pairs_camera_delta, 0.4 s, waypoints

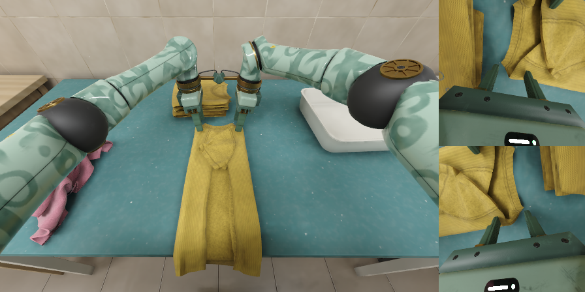R 63 -80 580, -15 72 68, 0 -69 72, 52. L -65 -82 584, 15 71 69, 0 70 -72, 54. Base. Head 0 49. Camera 417, 0 -66 -75

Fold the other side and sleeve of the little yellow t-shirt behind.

R: position x=+3 y=+9 z=+10 rotation rx=+0.0 ry=+0.0 rz=+0.0 | L: position x=-2 y=+7 z=+9 rotation rx=+0.2 ry=+0.0 rz=+0.0 | base forward=+0 left=+0 turn_left=+0.0 | head pan=-0.1 tilt=+0.0
